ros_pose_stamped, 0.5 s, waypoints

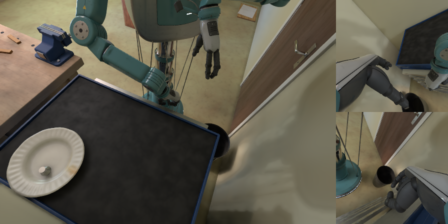R 382 -131 62, -9 -16 -98, 17 97 -18, 5, tips 16 32 107, 18 61 108, 6 44 74. L 408 -29 314, 0 0 -100, -100 0 0, 96, tips 15 12 123, 21 -106 124, 4 -106 125. Camera 762 -325 686, -46 25 -85, 35 93 8
right_pose: {position: {x: 0.3822, y: -0.1309, z: 0.0621}, orientation: {x: -0.088, y: -0.992, z: 0.086, w: 0.039}}
right_gripper: {position: 0.0051}
right_thumb: {thumb_x: 0.0160, thumb_y: 0.0319, thumb_z: 0.1069}
right_index: {index_x: 0.0182, index_y: 0.0607, index_z: 0.1080}
right_middle: {middle_x: 0.0065, middle_y: 0.0435, middle_z: 0.0737}
left_pose: {position: {x: 0.4084, y: -0.0289, z: 0.3140}, orientation: {x: 0.707, y: -0.707, z: 0.000, w: 0.000}}
left_gripper: {position: 0.0960}
left_thumb: {thumb_x: 0.0152, thumb_y: 0.0120, thumb_z: 0.1231}
left_index: {index_x: 0.0212, index_y: -0.1057, index_z: 0.1242}
left_middle: {middle_x: 0.0041, middle_y: -0.1062, middle_z: 0.1253}

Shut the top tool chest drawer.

right_pose: {position: {x: 0.3941, y: -0.1423, z: 0.0626}, orientation: {x: -0.086, y: -0.992, z: 0.086, w: 0.040}}
right_gripper: {position: 0.0048}
right_thumb: {thumb_x: 0.0168, thumb_y: 0.0325, thumb_z: 0.1069}
right_index: {index_x: 0.0182, index_y: 0.0612, index_z: 0.1080}
right_middle: {middle_x: 0.0065, middle_y: 0.0436, middle_z: 0.0739}
left_pose: {position: {x: 0.4088, y: -0.0293, z: 0.3138}, orientation: {x: 0.707, y: -0.707, z: 0.000, w: 0.000}}
